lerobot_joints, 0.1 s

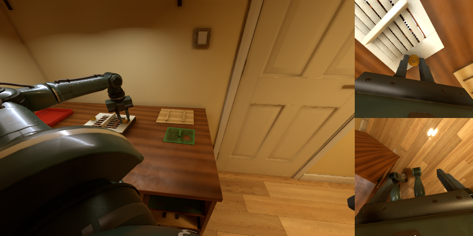R joints 111 45 -89 114 -70 98 -110, 384 -162 167, 0 0 -100, 0 -100 0, 110. L joints 70 110 -74 95 96 -87 62, 257 620 55, 0 0 -100, 97 -23 0, 27. Torso joints 246. Base. Head 45 34. Camera 92 63 413, 59 58 -56, 71 -71 0
{"right_j1.pos": 111.1, "right_j2.pos": 45.2, "right_j3.pos": -89.0, "right_j4.pos": 114.0, "right_j5.pos": -69.8, "right_j6.pos": 98.2, "right_j7.pos": -109.5, "right_grip.pos": 100, "left_j1.pos": 70.2, "left_j2.pos": 109.7, "left_j3.pos": -73.7, "left_j4.pos": 94.9, "left_j5.pos": 96.2, "left_j6.pos": -86.9, "left_j7.pos": 62.5, "left_grip.pos": 24, "t1.pos": 246.5, "forward.pos": 0.0, "left.pos": 0.0, "turn_left.pos": 0.0, "pan.pos": 44.9, "tilt.pos": 34.1}

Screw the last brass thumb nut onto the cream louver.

{"right_j1.pos": 110.9, "right_j2.pos": 45.3, "right_j3.pos": -89.1, "right_j4.pos": 114.1, "right_j5.pos": -70.0, "right_j6.pos": 98.1, "right_j7.pos": -109.5, "right_grip.pos": 100, "left_j1.pos": 71.9, "left_j2.pos": 109.5, "left_j3.pos": -74.8, "left_j4.pos": 95.2, "left_j5.pos": 95.2, "left_j6.pos": -87.5, "left_j7.pos": 32.9, "left_grip.pos": 19, "t1.pos": 247.4, "forward.pos": -0.1, "left.pos": 0.1, "turn_left.pos": 0.0, "pan.pos": 44.9, "tilt.pos": 34.1}
